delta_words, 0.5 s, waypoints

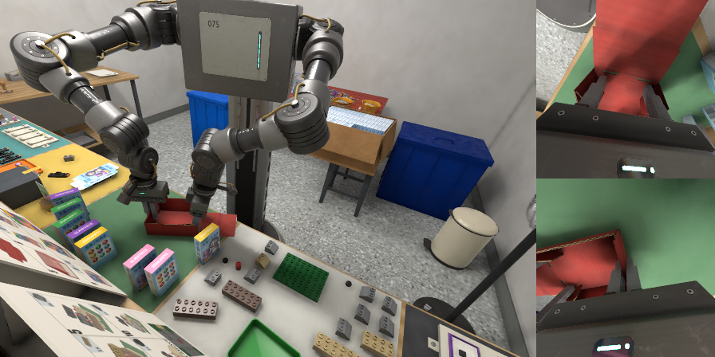R -314 561 565, 0 100 0, -100 0 -3, 6. L -180 573 569, -24 97 -1, 4 0 -100, 64. Base. Camera 592, 5 57 82, 100 -8 0

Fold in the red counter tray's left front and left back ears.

R right 1 down 2 near 1 tipaway 0 open 1 L right 25 tipright 6 open 1 B500500500
